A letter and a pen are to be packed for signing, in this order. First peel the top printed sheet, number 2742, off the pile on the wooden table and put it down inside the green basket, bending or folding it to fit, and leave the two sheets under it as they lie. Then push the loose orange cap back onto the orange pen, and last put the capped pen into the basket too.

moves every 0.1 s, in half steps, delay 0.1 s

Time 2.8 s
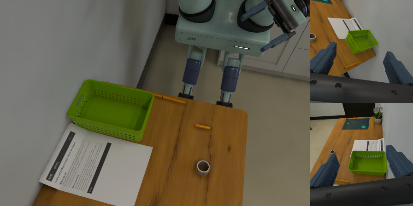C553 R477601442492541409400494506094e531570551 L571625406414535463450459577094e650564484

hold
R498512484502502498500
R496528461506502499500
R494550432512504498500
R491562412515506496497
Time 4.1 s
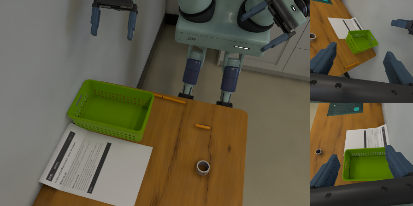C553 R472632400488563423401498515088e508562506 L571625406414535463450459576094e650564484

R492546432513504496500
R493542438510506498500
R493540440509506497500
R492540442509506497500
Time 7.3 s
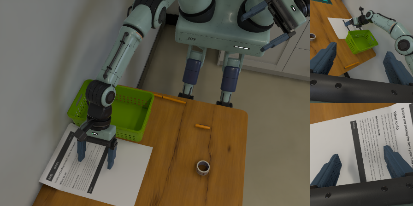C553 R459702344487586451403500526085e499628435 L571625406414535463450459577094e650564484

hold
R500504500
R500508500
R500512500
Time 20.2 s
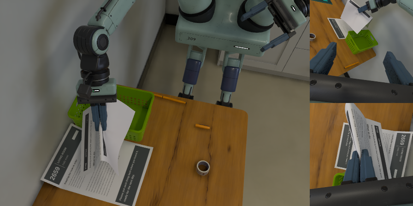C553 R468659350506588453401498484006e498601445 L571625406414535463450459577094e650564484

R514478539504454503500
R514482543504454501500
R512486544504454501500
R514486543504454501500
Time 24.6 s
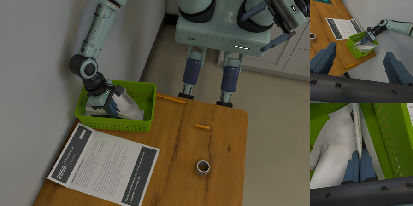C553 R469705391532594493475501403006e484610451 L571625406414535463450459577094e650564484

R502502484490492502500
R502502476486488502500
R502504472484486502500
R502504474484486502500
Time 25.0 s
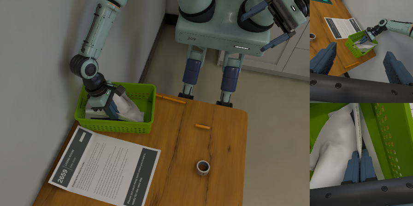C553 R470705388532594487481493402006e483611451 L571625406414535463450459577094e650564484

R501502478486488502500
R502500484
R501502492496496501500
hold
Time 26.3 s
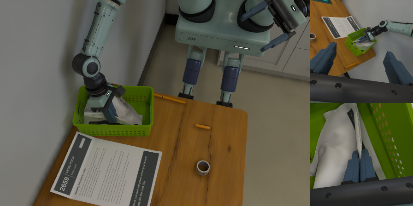C553 R468705386527594479474487404006e483609452 L571625406414535463450459577094e650564484

R489500504499518506500
R489500504501516506500
R489500506501514506500
R489500504501512506500
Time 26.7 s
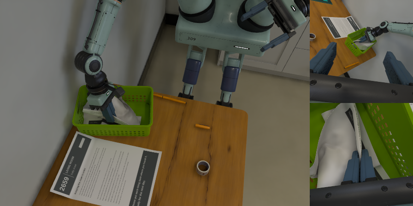C553 R466705386520595477463486408006e484605453 L571625406414535463450459577094e650564484

R491502503501510506500
hold
R496500501500504502500
hold
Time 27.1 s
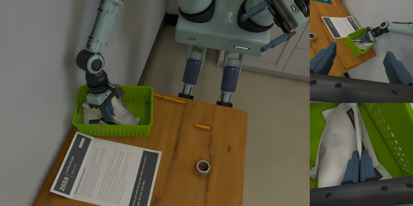C553 R465705387517596476459485410006e485604453 L571625406414535463450459577094e650564484

hold
hold
L473516502497506493493
L445534506494514485484
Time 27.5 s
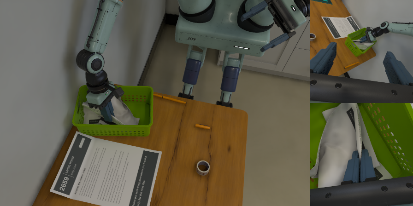C553 R465705387517596476458485410006e485604453 L570626406414536463450460577087e650564483

L414554507489522476500
L400562507488526474491
L391568510486528472500
L389570512486528470491
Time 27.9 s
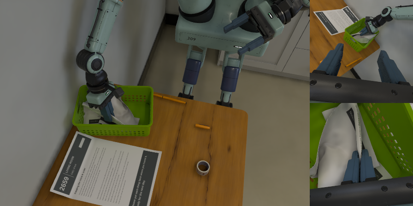C553 R465705387517596476459485410006e485604453 L553636407416547473457473586069e643563467

L389572512486528470500
L389572510486528470490
L390570508486528470500
L390570508486528470491
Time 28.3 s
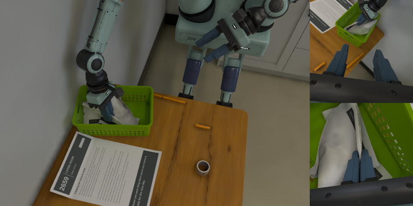C553 R465705387517596476459485410006e485604453 L536648409421559482468485594050e632565454

L390568508486528470500
L392570508486528470495
L394568506486526472500
L396570507487522476500
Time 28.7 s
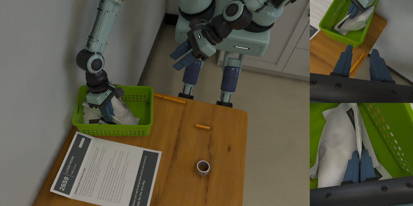C553 R465705387517596476459485410006e485604453 L516660410431572490484497599036e611570444

L396572505491518480500
L398576505492516485500
L406578504492514487500
L419576504494512489500
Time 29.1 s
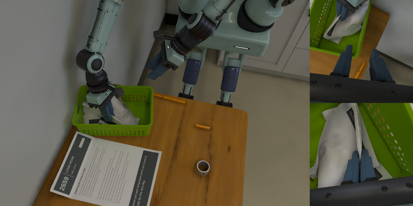C553 R465705387517596476459485410006e485604453 L496675411440580494497505600036e580580445

L441568499
L462560498499502496500
L481554495
L486550496
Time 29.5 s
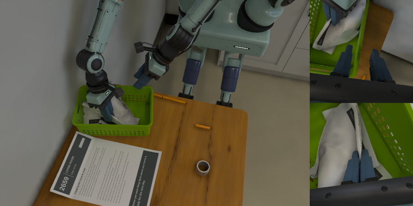C553 R465705387517596476459485410006e485604453 L487687411443582494500507600036e569589445

L491544495
L492536497
L496522497
L498510500
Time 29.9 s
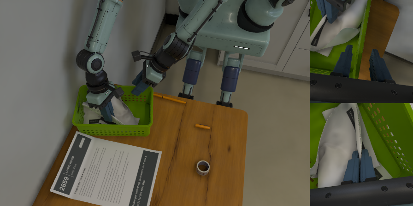C553 R465705387517596476459485410006e485604453 L486693411443582494500507600036e567594442

hold
hold
L500500500
L500500500500500500464
hold
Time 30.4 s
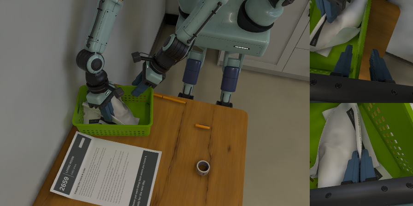C553 R465705387517596476459485410006e485604453 L486694411443582494500507600036e567595441

hold
hold
L500500500500502500500
R500500498500498500500 L503500496500506500500
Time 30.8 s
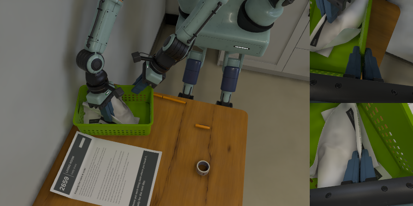C553 R465705387517596476459485410006e485604453 L486694411443582494500507600010e567595441

R499500494500494500500 L503500492500512500500
R497500491502492500500 L506500489500518500500
R498500490502490500500 L508500487500522500500
R498500488502490500500 L508500487500524500500
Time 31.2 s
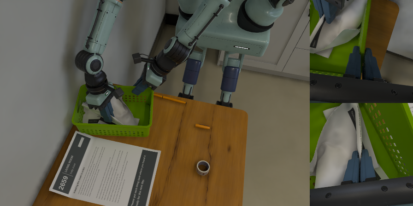C553 R465705386518596477462485409006e485605452 L487694409443582498507507599010e568595440

R498500488500490500500 L506500487500524500500
R498500488500490500500 L504500486500522500500
R496502487500488500500 L504500488500518500500
R496502487500488500500 L503500494500512500500
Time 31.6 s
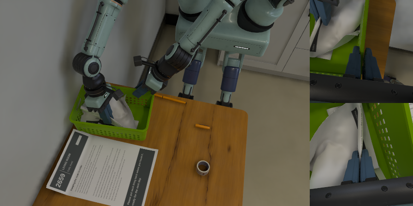C553 R464705384519596479468486406006e485608450 L488694406443582507521507597011e569599435

R496502487500490500500
R498502488500492500500
R498500488500492502500 L500500502502504500500
R499500492
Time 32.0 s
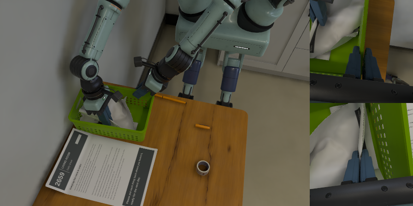C553 R464705382521596481473487405006e485611449 L488694406443582508524507597011e570599435

L500500500
hold
hold
R497500506 L499500504500502500500
R497500510 L497500506
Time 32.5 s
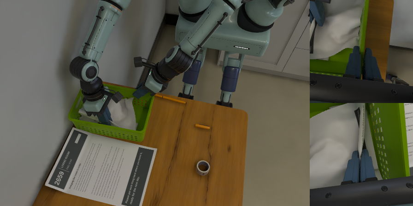C553 R464705381520596481475486404006e485612449 L488694406443582509525507597011e570599435

R496500514 L497500508500504500500
R496500514500500500522 L497500508500504500500
hold
hold
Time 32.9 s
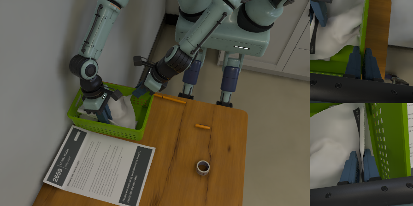C553 R463705384520596481475486404028e484610450 L487694407443582510527507596010e569599435

hold
R502498502
R501484504
R501468504
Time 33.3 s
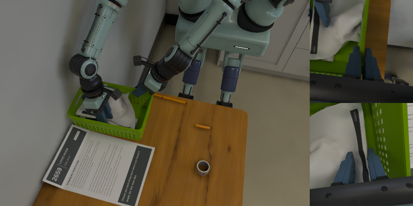C553 R463705384520596481475486404028e484610450 L487694407443582510527507596010e569599435

R501450506e499470518
R503438507e501462520
R505422507
R510410503
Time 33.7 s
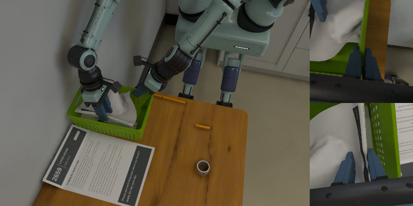C553 R463694385520596481475486404028e485603454 L487694407443582510527507596010e569599435

R512410500
R510424500
R506452501
hold
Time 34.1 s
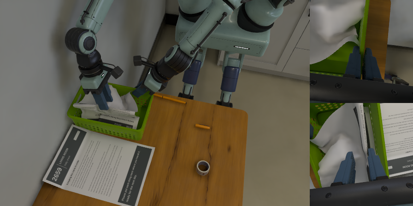C553 R465680385520596481475486404028e488595457 L487694407443582510527507596010e569599435

hold
hold
hold
hold
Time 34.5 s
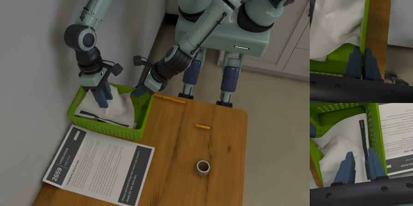C553 R465680385520596481475486404028e488595457 L487694407443582510527507596010e569599435

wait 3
R491504517505506505500
R480510537509514509500
R469516558514520514500
R464520567516524517500
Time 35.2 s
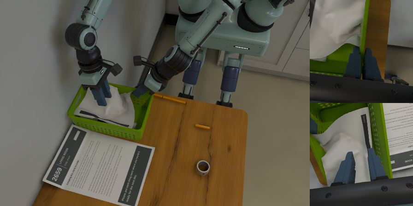C553 R462681390514598484469489405028e489593459 L487694407443582510527507596010e569599435

R466534562514522514500
R472548548510518512500
R484564528507510507500
R492572513
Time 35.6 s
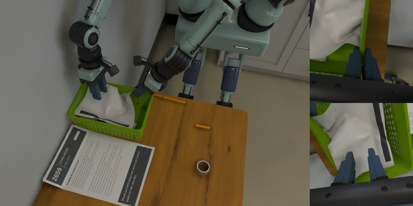C553 R457689400505599490459493409028e489591459 L487694407443582510527507596010e569599435

R499570504
R500562500
R502552500
R500542500
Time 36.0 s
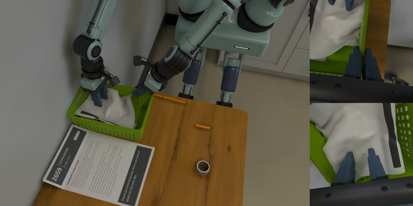C553 R457700400505599491459494409028e487597456 L487694407443582510527507596010e569599435

R500512500
R500478498
R503440494496500497500
R508418487495500495500
